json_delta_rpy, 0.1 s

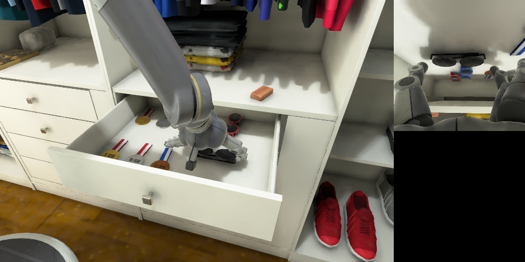R 510 -535 45, 57 -4 -82, 10 100 2, 148, tips 0 -87 176, 30 125 157, 0 84 178, -30 125 157. Camera -23 -671 478, 78 26 -57, 30 -95 -2

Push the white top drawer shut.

{"arm": {"position": {"x": -13.2, "y": 3.7, "z": 16.2}, "rotation": {"roll": 0.1, "pitch": 1.0, "yaw": 0.9}}}
